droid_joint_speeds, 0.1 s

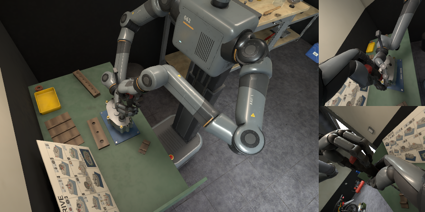R joints 17 49 -58 94 -14 43 140, 418 -5 1089, -49 87 1, 87 49 -1, 4, tips 17 37 123, 24 57 125, 6 57 125, -14 57 121. L joints 50 50 -61 133 52 -65 28, 433 -30 1140, 0 1 -100, -48 88 1, 24, tips 17 -27 123, 25 -67 124, 6 -66 124, -13 -40 62. Torso joints 844. Base. Camera 698 392 1807, -42 -39 -82, -77 63 10

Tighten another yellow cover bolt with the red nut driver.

[0.00, 0.00, -0.01, 0.01, -0.01, -0.02, 0.00, 0.96, 0.000, 0.000, 0.000, 0.000, 0.000, 0.000, 0.000, 0.000, 0.000, 0.000, 0.000, 0.000, 0.37, -0.03, 0.12, -0.54, 1.89, 0.03, -2.57, 0.91, 0.000, 0.000, 0.000, 0.000, 0.000, 0.000, 0.000, 0.000, 0.000, 0.000, 0.000, -0.013, 0.000, 0.000, 0.000, 0.00]
